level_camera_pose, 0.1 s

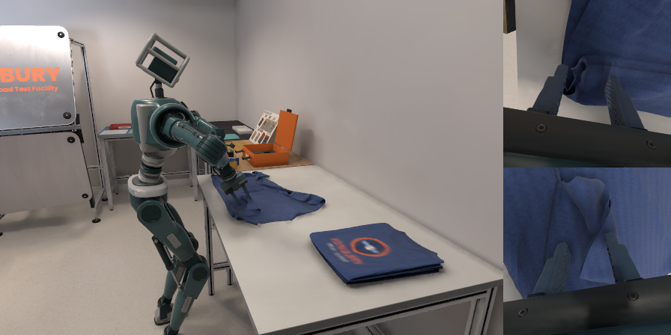R -38 543 1336, 45 88 14, 85 -47 25, 42. L -186 531 1761, 0 100 0, 28 0 -96, 44. Base. Camera 581, 0 28 96, 100 1 0
R491636584545588514585453525042 L453633690500600500528500404044 B500500500

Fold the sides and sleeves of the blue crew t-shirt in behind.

R492636584 L453635690500600500528500404044
